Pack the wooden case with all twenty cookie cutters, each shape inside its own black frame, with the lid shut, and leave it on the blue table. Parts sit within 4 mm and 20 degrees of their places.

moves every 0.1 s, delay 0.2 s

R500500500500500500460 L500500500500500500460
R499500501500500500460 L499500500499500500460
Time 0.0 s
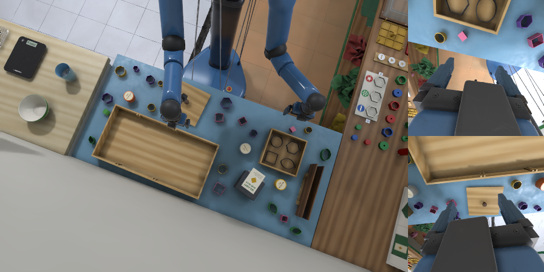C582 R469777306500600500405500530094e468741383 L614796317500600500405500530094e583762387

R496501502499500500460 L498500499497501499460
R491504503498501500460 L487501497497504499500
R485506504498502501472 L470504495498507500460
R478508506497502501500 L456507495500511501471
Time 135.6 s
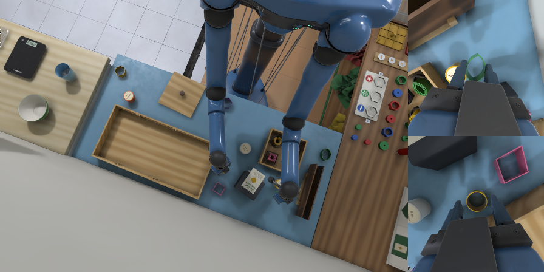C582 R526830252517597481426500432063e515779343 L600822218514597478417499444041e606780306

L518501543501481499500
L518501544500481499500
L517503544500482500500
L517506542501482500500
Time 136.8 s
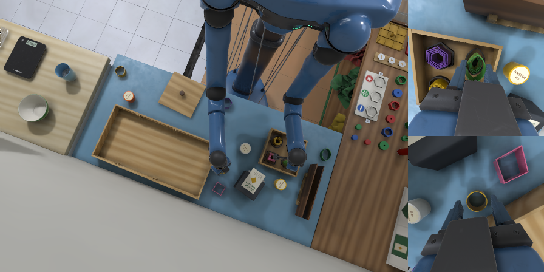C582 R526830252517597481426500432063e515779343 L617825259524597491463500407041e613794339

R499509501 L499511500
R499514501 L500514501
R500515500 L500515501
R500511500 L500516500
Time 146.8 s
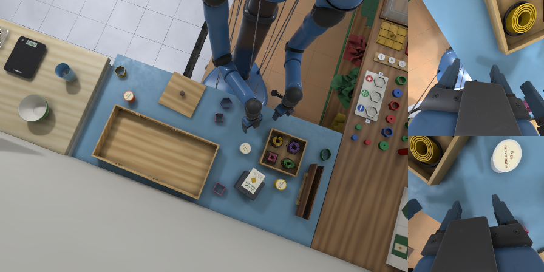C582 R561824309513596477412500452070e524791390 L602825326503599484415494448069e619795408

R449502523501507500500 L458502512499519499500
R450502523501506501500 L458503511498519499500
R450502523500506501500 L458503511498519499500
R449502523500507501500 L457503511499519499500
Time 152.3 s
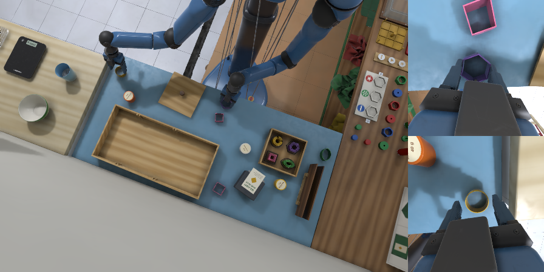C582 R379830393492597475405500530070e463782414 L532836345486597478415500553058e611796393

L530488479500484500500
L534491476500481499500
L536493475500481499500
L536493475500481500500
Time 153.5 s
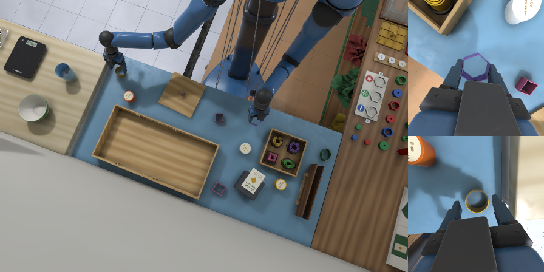C582 R379830393492597475405500530070e463782414 L573824317505597475402500480058e614796392

L535497476500480499500
L535498476500480500500
L536499476500481500500
L535500476500481499500
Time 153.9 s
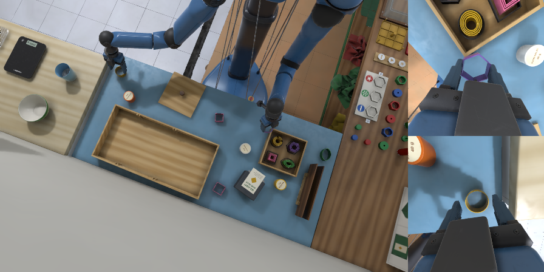C582 R379830393492597475405500530070e463782414 L589822306512597478412500452058e612796387

L535500476500481499500
L535500476499481499500
L535502476499481500500
L535504477500481500500
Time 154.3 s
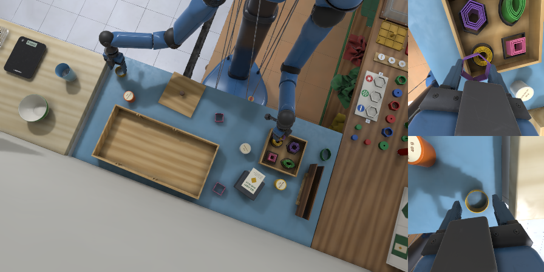C582 R379830393492597475405500530070e463782414 L604822296518597482430500428058e612794378

L532505479500483500500
L527505481500485499500
L519503487500489499500
R499500501 L512502492499494500500
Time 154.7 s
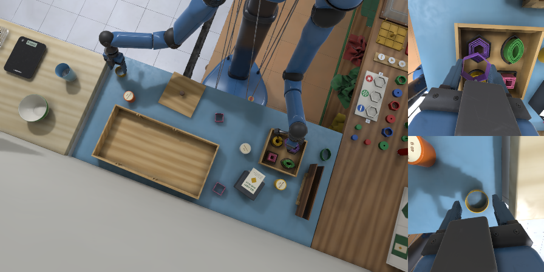C582 R379830393492597475405500530070e463782414 L619823285522597488453500412058e614792368

L506500497499497500500
L501500500
hold
hold
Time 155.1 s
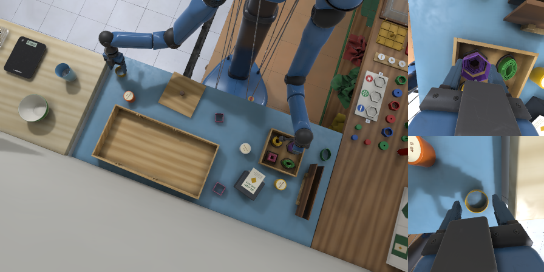C582 R379830394492597475405500530070e463782414 L626825281524597491464500407058e615790363

R501505500 L500505501
R502511501 L500510501
R502515501 L500514501
R500516500500501500500 L500515500
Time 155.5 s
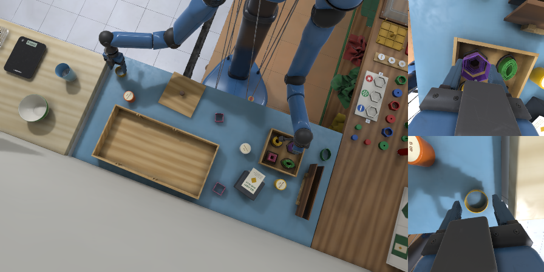C582 R379830394492597475405500530070e463782414 L625826281524597491464500407058e615791364

R500511500 L500515500
R500505500 L500514500
L500510500
L500505500
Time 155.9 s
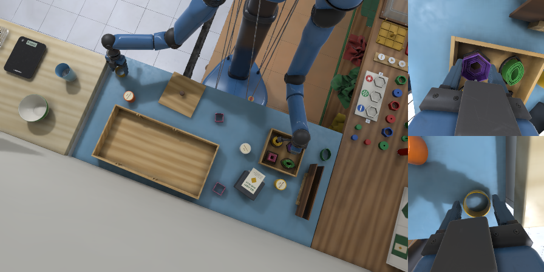C582 R379837394492597475405500531070e464783415 L625832281524597491464500407058e615791365

hold
hold
R500500500500500500460 L500500500500500500512
R500500500500500500460
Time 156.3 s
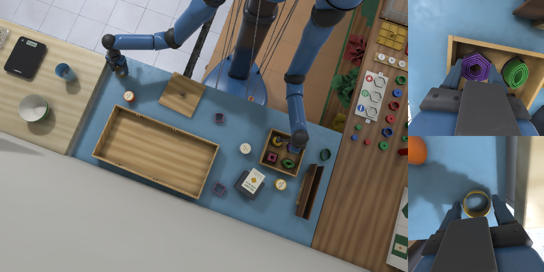C582 R379837394492597475405500531070e464783415 L625835281524597490464500407058e615791366

R500500500500500500460
R500500500500500500460
R500500500500500500490
R500500500500500500490
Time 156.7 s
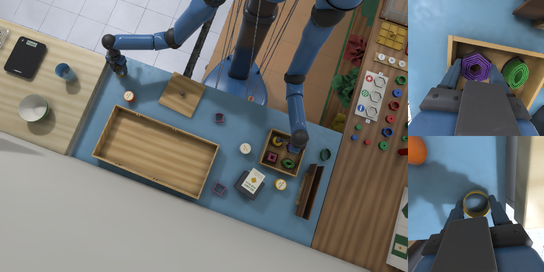C582 R379837394492597475405500531057e464783415 L625835281524597491464500407069e615791366

R500499500500500500490 L500499500
R501495500 L500495500
R504489499500499500500 L500489501
R514486494500498500500 L501480501
R525486488500497500500 L504473503500500501500
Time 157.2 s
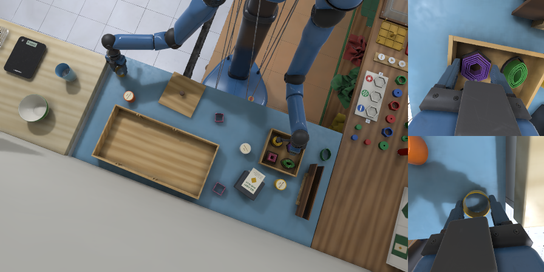C582 R379836394492597475405500531057e464783415 L625834281524597490464500407070e615791366

R537489483500495499500 L517477512500500504500
R545492479500494499500 L530485522500499507500
R549494477500494500500 L536493528500499509500
R551495477500494500500 L537498529500499510500
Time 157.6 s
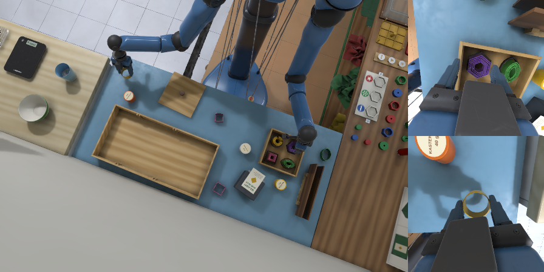C582 R392830388493597475403500525057e472787413 L630824285520597490464498407070e616791366

R550495477500493499500 L533500526500499508500
R549495477499493499500 L526499521500499506500
R549496477499494499500 L517499514500499505500
R549496477500494499500 L510500508
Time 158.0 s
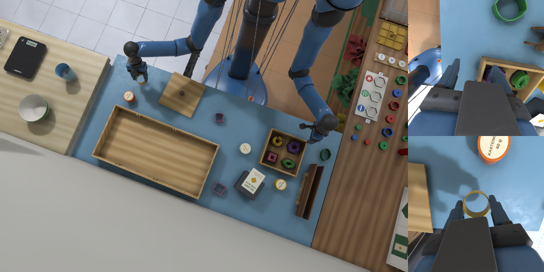C582 R414828378495597475401499515057e489793412 L645823297507599490466493406070e621794374

R549496476500493499500 L505500504501500501500
R550495477500493500500
R550495477499494500500
R549496477499494499500 L500500500
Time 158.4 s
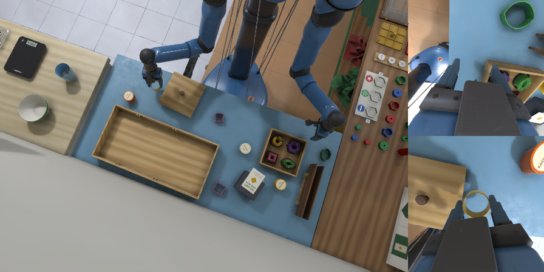C582 R436826367498597475400500506057e503796415 L649822300503599490467492406070e623794376

R549496477499493499500
R550497476500493499500
R550498476500494499500
R549499476499494499500
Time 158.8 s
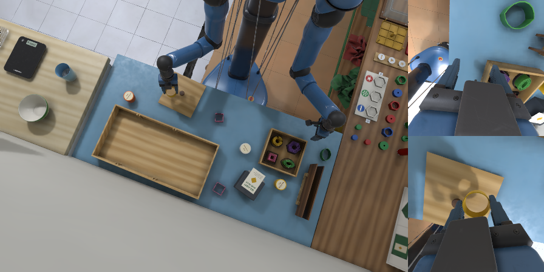C582 R458824357500597474400499496057e513796420 L649823300503599490467492406070e623794376

R550499477499493499500
R550499477500493499500
R550499476499494499500
R550499476499494499500
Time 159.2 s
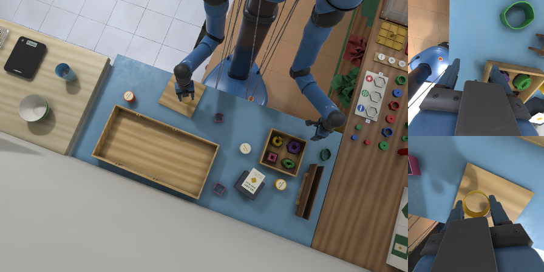C582 R479823347503597475401499487057e516796426 L649823300503599490467492406070e623794376

R550500476500493499500
R549499476500493499500
R550499476499494499500
R550499476499494499500
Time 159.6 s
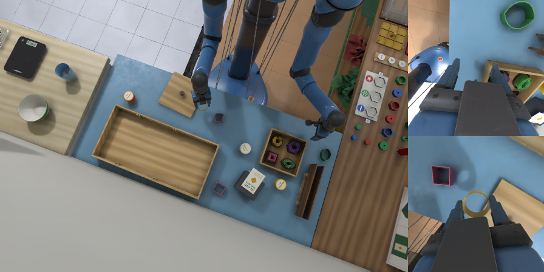C582 R501823337505597475403500477057e512796425 L649823300503599490467492406070e623794376

R550499476500493499500
R550499476500493499500
R551499476500494499500
R551499476500494500500
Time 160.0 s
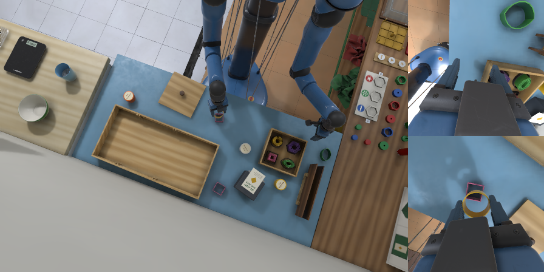C582 R523823327508597476405500468057e511796416 L649823300503599490467492406070e623794376

R550499476500493500500
R550499476499493499500
R551498476499494499500
R551498476500494499500
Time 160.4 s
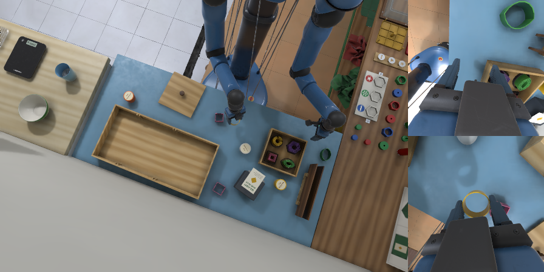C582 R545822317510597477409499459057e515795403 L649823300503599490467492406070e623794376

R550499476500493499500
R550499476500493499500
R550498477500494500500
R550498477499494500500
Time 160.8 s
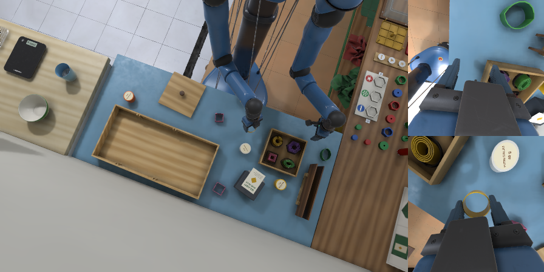C582 R567822306513597478413500450057e524790390 L649823300503599490467492406070e623794376

R550501476499494499500
R549503477500494499500
R543504480500494500500
R535504483499495500500
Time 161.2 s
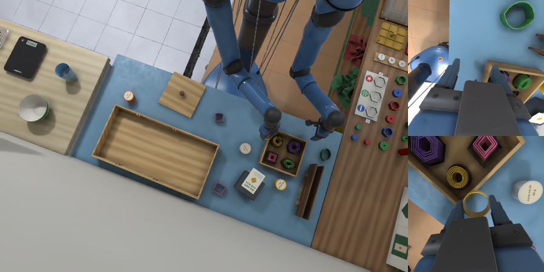C582 R588823296514597479418500443057e536782377 L649823300503599490467492406070e623794376

R525503488499497499500
R515502493
R506501497
R501499499500499500500
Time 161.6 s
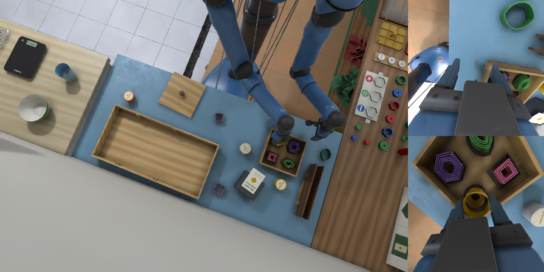C582 R602825290516597480422500438057e546772368 L649823300503599490467492406070e623794376

R500499500
hold
hold
hold
R499506501499500500500
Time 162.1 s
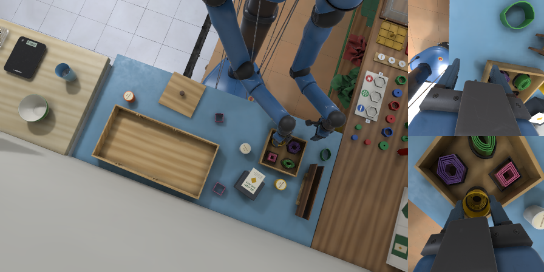C582 R603825290516597480422500437057e547771367 L649823300503599490467492406070e623794376

R499512501
R500514501499500499500
R500514500
R500516500500500500500
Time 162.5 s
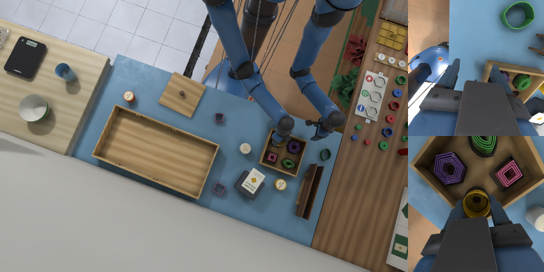C582 R603828290516596479422499437057e547771367 L649823300503599490467492406070e623794376

R500514500
R500509500
R500505500
hold
